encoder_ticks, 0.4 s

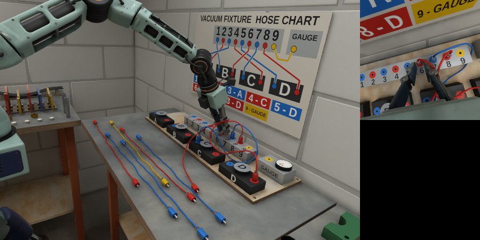R joints -5 57 -39 77 59 36 -44, 727 -205 932, 45 -9 -89, -20 -98 0, 23. Torso joints 385. Base. Camera -4 -705 1287, 66 66 -36, 72 -69 6
1987,2691,1605,2927,2724,2463,1552,23,385,0,0,2048

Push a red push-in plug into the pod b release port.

1954,2631,1586,2979,2697,2472,1565,23,385,0,0,2048
